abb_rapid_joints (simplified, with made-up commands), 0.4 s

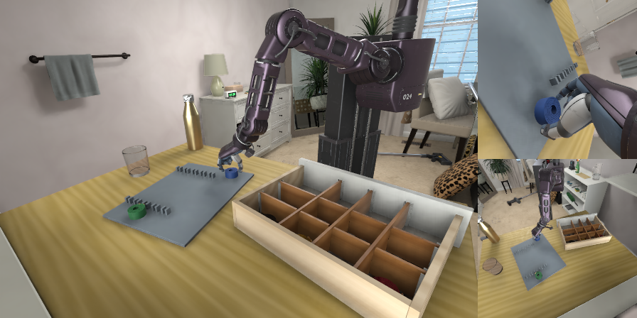R joints 13 118 -107 102 67 -31 132, -81 -594 33, -25 19 -95, -60 -80 0, 33, tips 13 8 105, 12 71 106, 5 37 62, -8 34 55, -18 33 50. Torso joints 703. Base. Camera 631 -861 391, -85 36 -39, 41 91 -7
MoveAbsJ [12.7,117.5,-107.2,102.2,67.1,-30.6,132.4], v10, fine, tool0;
g_MoveTo 33.0;
Set_thumb [12.7,8.0,104.5];
Set_index [12.4,70.5,105.6];
Set_middle [5.2,36.8,62.0];
Set_ring [-8.5,33.6,55.4];
Set_little [-18.0,32.9,49.8];
Set_torso [703.5];
Set_base [0.0,0.0,0.0];

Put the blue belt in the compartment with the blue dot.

MoveAbsJ [12.7,117.5,-107.2,102.1,67.2,-30.5,132.3], v10, fine, tool0;
g_MoveTo 27.1;
Set_thumb [12.6,11.7,104.5];
Set_index [12.4,63.8,105.6];
Set_middle [5.2,36.9,62.0];
Set_ring [-8.5,33.7,55.5];
Set_little [-17.4,33.0,49.1];
Set_base [-0.1,-0.1,0.0];
